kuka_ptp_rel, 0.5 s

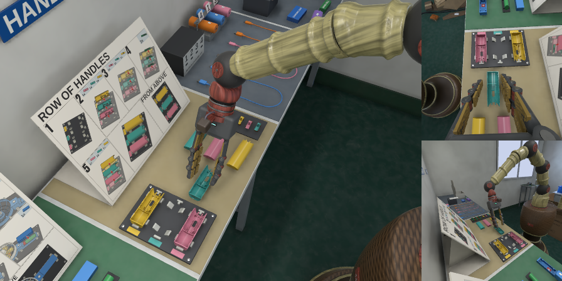R joints 21 24 25 82 32 56 64, 647 -108 66, 11 43 -90, 97 -25 0, 46. Torso joints 109. Camera 536 403 864, 11 -61 -79, -98 -21 2

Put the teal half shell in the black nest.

PTP_REL {A1 0.36, A2 0.32, A3 0.33, A4 0.00, A5 0.27, A6 -0.71, A7 -0.40}
